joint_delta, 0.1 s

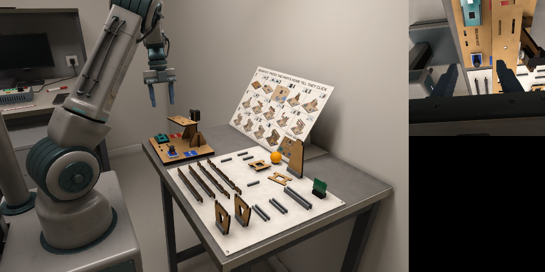R joints -22 34 45 89 -29 79 -16, 388 382 1056, 0 -20 -98, 100 -2 0, 59. Torso joints 527. Base. Camera 123 -554 1370, 38 82 -43, 90 -43 -1

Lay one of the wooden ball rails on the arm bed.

R503493502498505508495460 B500500500
